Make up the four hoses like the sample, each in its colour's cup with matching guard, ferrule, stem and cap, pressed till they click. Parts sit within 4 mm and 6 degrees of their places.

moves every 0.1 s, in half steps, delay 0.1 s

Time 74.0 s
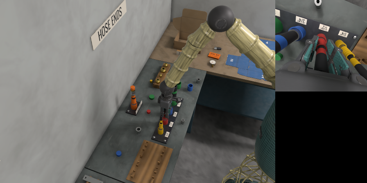C546 R535818511500600500463500407027e591655510

hold
hold
hold
hold
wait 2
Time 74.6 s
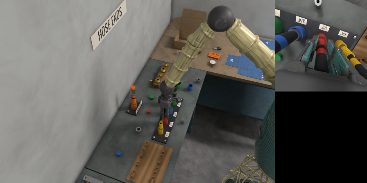C546 R535818511500600500463500407027e591655510

hold
R500500500500500500529
hold
hold
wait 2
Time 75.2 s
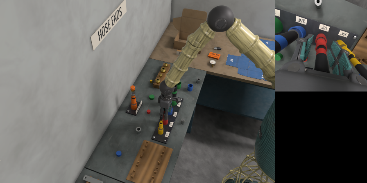C546 R535819511500600500463500407056e591655510

R501484499
R501460499
R500430497
R500406497500500500503
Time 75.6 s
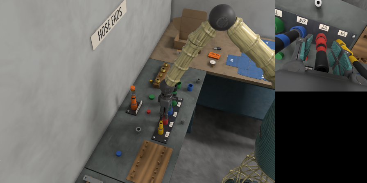C546 R535813511500600500463500407056e596649510

R504398507
R514404523
R530430547
R547462572
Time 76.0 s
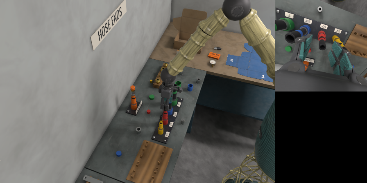C546 R537792514499600500462500407059e610637512

R558484586
R562490590e554488562
R561488592e555490561
R561488589e555492555
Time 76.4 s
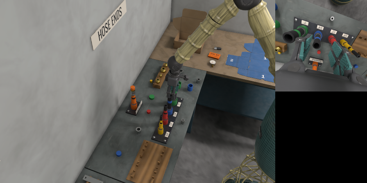C546 R550788532499600499462499407059e623634526

R561492589e554494551
R560494590e554496551
R560506588e543504551
R558524586e531514551
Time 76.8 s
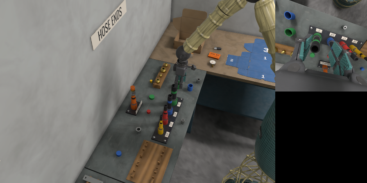C546 R563786552499600499462499407059e635633538

R555546580e516526552
R550558575e504534552
R545568571e496540552
R544574566e490544552
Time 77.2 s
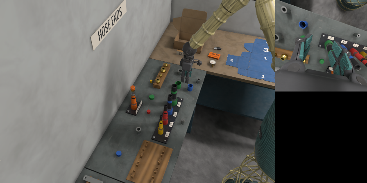C546 R575797569500600499463499407059e638641551

R543576562e489548551
R543578559e489552551
R535570549e490548544
R526552537e493536533
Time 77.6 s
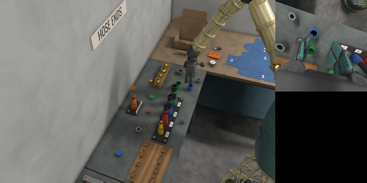C546 R584814583500600499463499407059e636652562

R517530520e494520517
Re496506504
hold
R499496499
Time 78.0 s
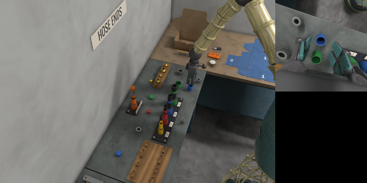C546 R587819586500600500462499407059e636654565

hold
hold
R500520500
R500542500500502500500
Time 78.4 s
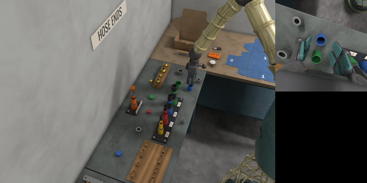C546 R587821587500600500463500407059e635656565

R500554500
R499554501
R501546499
R501532499
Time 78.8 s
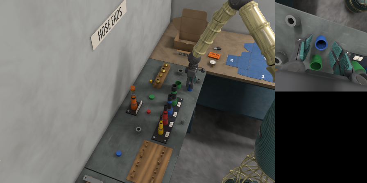C546 R587831587500600499462500408059e628664568

R501518499
hold
R500502500
R500500500500500500460
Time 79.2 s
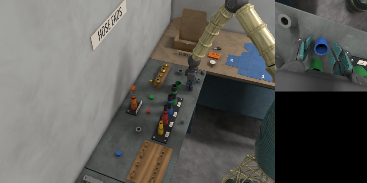C546 R587835587500600500462500408059e626666569

R500500497500500500460
R500498497500500500460
R501498499501500499464
R500496500
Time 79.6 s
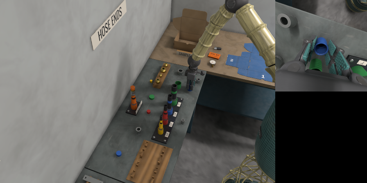C546 R587835587500600500462500408035e626666568

R497476497
R496450493
R483426477
R472416460e525440463
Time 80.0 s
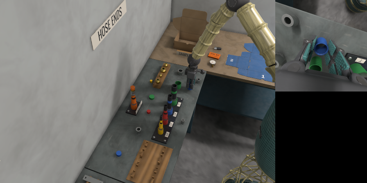C546 R585825585500600500462500408035e629658564

R462414451500500500500e521440456
R459414448
R459416448
R459418448
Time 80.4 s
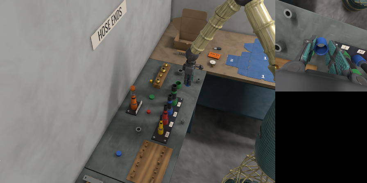C546 R578809576500600501462501408035e633646553

R457418446
R457422446
R455422444
R453426439
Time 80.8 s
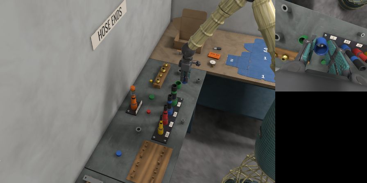C546 R569792564500600501462501408035e635636542

R450430436e507472459
R449438435
R445450431
R442464425
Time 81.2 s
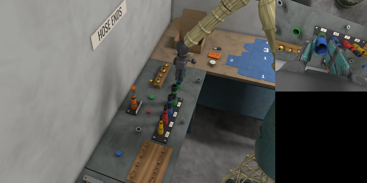C546 R558777550500600501461501408035e635630531

R438486421
R438504424
R455522444
R473528468
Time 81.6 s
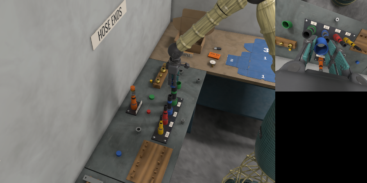C546 R545775534500600501462501408035e625631521

R491520486
R500506497
hold
hold
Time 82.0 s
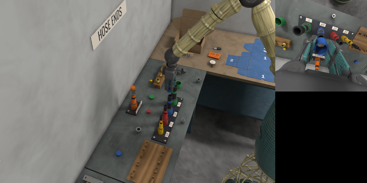C546 R543778531500600500462500408035e622632521

R503522500
R506542500
R506550500
R503544500
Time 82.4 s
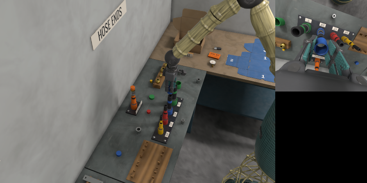C546 R543784531500600500462500408035e618635522

R501534499
R501528499
R500538500
R500554500
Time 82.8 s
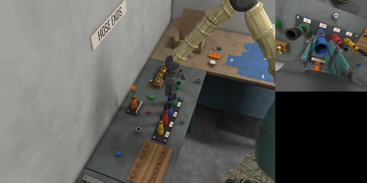C546 R544792531500600500462500408035e613639522

R500572500e458542514
R501578499
R501580499
R501574499
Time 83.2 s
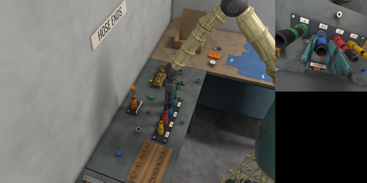C546 R544808531500600500462500408035e603649525

R501556499
R501534499
R501514499
R501502499
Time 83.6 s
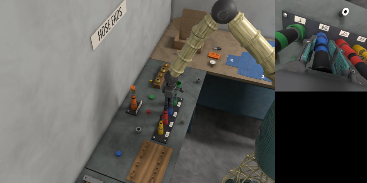C546 R543819531500600500462500408035e598655525

hold
hold
R501500499500500500528
hold
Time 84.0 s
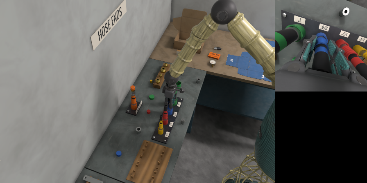C546 R544819531500600500462500408036e598655525

hold
hold
hold
hold
R500484500
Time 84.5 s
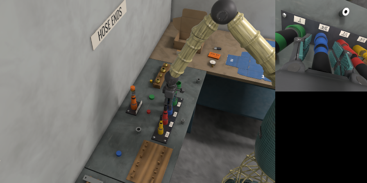C546 R544819531500600500462500408063e598655525

R500460500
R500430500
R499404499
R501396507500500500505
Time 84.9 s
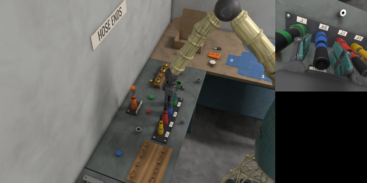C546 R544808531500600500462500408063e606646524

R506402523
R516426549
R527456581e560484554
R536478600
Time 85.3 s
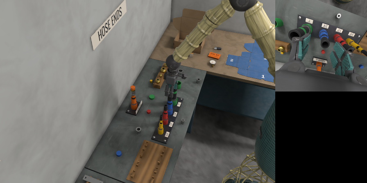C546 R546789539499600500462500408068e620637529

R536486606
R534490605
R536496600
R534516596
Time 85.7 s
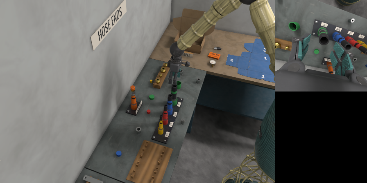C546 R554786562500600500462499408068e631639543

R531546588
R526572579e493550558
R523584571e485558558
R521588561e480560551
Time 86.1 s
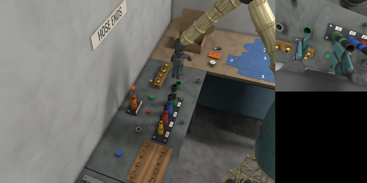C546 R560798580500600499462499408068e631649556

R523588557e479562550
R520580548
R511562537
R507538521
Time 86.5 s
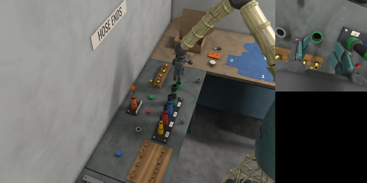C546 R565816592500600499462500408068e627661566

R503514506
hold
hold
hold
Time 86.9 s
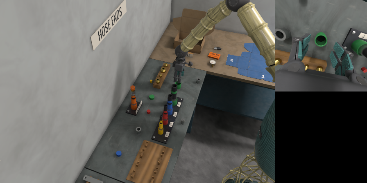C546 R565819594500600500462500408068e627663566

R500520500
R501542501
R500554500
R499552501
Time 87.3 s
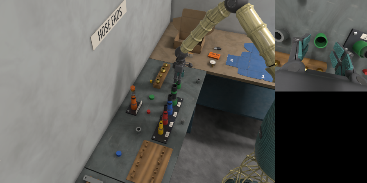C546 R565827594500600500462500408068e623668568

R500544500
R501532499
R503518497
R500506497
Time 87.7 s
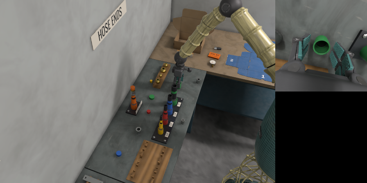C546 R566834594500600500462500408068e620673569

hold
R500500500500500500460
R501500499500500500460
R501500499500500500460
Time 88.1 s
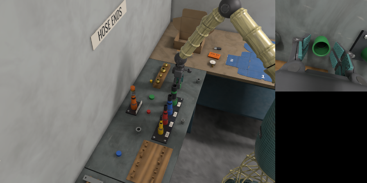C546 R565835594500600500462500408052e620673569

R500498500500500500460
R499494499500500500490
R500476497500500500490
R500454494500500500490
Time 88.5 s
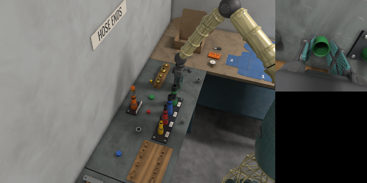C546 R565834594500600500462500408043e621672569

R494428483
R490412467e524438467
R484408459e524434462
R486410455e523436458
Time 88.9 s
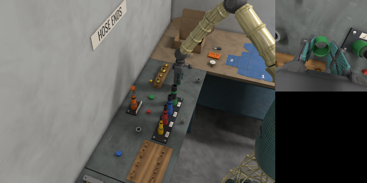C546 R564818590500600500462500408043e626659563

R484412453e523440458
R483412452e524444456
R481414448e523446455
R481420445e520450455
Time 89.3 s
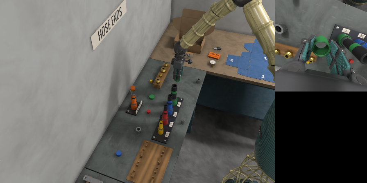C546 R561799580500600500462500408043e631646552

R479422439e517452452
R477428432e514458452
R476440428e507464450
R474452424e500470452
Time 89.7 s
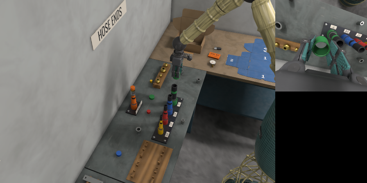C546 R556783566500600500462500408043e634636541

R479470434e493480462
R483486452e491490475
R491496475e494496489
Re499500499
